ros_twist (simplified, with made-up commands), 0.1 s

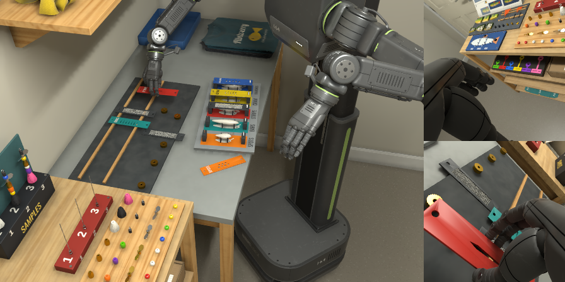R 434 -374 908, 1 1 -100, 67 74 1, 34, tips 13 15 105, 20 61 105, 5 61 106, -9 36 47, -18 35 43. L 381 389 1207, 0 0 -100, -99 -17 0, 81, tips 13 10 103, 18 -89 104, 3 -90 105, -11 -90 102, -24 -88 86. Base. Camera 958 1016 1963, -35 -65 -67, -87 49 -2

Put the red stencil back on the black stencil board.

right_twist: {linear: {x: 0.115, y: -0.091, z: -0.119}, angular: {x: 0.00, y: 0.00, z: 0.00}}
right_gripper: {position: 0.019}
right_thumb: {thumb_x: 0.000, thumb_y: 0.000, thumb_z: 0.000}
right_index: {index_x: 0.000, index_y: 0.000, index_z: 0.000}
right_middle: {middle_x: 0.000, middle_y: 0.000, middle_z: 0.000}
right_ring: {ring_x: 0.000, ring_y: 0.000, ring_z: 0.000}
right_little: {little_x: 0.000, little_y: 0.000, little_z: 0.000}
left_twist: {linear: {x: 0.000, y: 0.000, z: 0.000}, angular: {x: 0.00, y: 0.00, z: 0.00}}
left_gripper: {position: 0.081}
left_thumb: {thumb_x: 0.000, thumb_y: 0.000, thumb_z: 0.000}
left_index: {index_x: 0.000, index_y: 0.000, index_z: 0.000}
left_middle: {middle_x: 0.000, middle_y: 0.000, middle_z: 0.000}
left_ring: {ring_x: 0.000, ring_y: 0.000, ring_z: 0.000}
left_little: {little_x: 0.000, little_y: 0.000, little_z: 0.000}
cmd_vel: {linear: {x: 0.000, y: 0.000}, angular: {z: 0.00}}
